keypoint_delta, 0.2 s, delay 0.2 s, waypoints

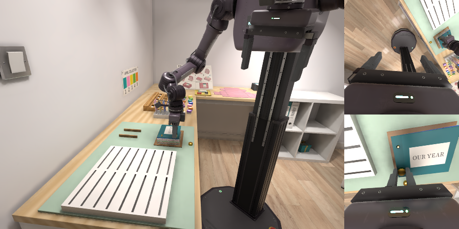R 23 401 763, 0 100 1, 15 -1 99, 21. L 228 44 422, 6 98 17, -61 -10 78, 110. Base. Camera 465, 1 36 93, 100 -3 0

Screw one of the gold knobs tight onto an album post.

R499500499497500524506500476 L500500500 B500500500
